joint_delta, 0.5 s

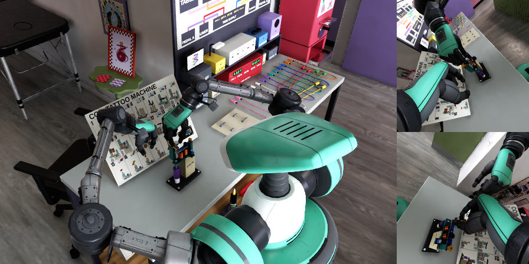R joints 92 48 -68 103 108 -73 -25, 464 -74 1112, 1 4 -100, 19 98 4, 6, tips 16 32 125, 15 61 126, 6 44 72, -10 41 64, -21 41 57. L joints 110 38 -87 89 122 -71 -34, 488 36 1141, 0 0 -100, -9 100 0, 12, tips 15 -28 124, 15 -66 126, 7 -43 74, -10 -41 66, -21 -39 59. Torso joints 274. Base. Camera -223 566 1950, 51 -56 -65, -74 -67 0

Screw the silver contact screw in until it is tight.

R500500500500500500500494t486505499i513496499m500500499r500500500l500500500 L500500500500500500500501t500500500i500500500m500500500r500500500l500500500 B500500500
